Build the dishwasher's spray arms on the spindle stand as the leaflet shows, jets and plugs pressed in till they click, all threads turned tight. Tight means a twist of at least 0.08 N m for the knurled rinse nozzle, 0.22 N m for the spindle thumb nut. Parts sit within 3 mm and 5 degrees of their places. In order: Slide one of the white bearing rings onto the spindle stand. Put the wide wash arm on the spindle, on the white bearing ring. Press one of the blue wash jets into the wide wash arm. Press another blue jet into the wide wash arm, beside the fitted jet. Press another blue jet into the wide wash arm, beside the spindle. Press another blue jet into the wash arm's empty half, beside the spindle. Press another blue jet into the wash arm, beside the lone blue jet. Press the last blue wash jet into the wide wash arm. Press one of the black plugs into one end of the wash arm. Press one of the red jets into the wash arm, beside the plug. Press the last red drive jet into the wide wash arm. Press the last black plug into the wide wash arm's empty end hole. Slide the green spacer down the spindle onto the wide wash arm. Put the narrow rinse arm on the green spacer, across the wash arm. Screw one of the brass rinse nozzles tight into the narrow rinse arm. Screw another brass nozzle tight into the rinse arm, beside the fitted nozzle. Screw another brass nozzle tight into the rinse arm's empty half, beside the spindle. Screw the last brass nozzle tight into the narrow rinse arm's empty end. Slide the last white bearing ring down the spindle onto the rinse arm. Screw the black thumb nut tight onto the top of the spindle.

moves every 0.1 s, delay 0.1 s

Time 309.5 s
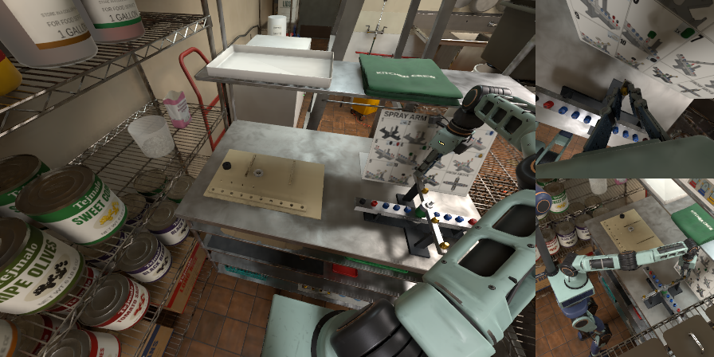C548 R645630380501600503592498539016e609552298

R500500501500553502500
R500500501501553502500
R500500500501553502500e497495501
R500501500501553502500
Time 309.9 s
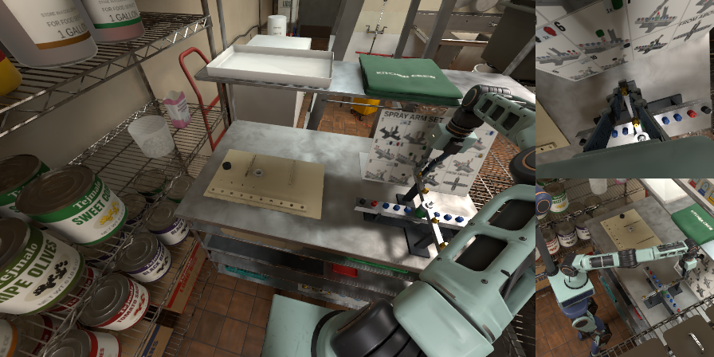C548 R645630380501600503592500461016e607550299

R500501500501553502500
R500501500501553502500
R500501500500552502500e495497503
R500501500501553502500
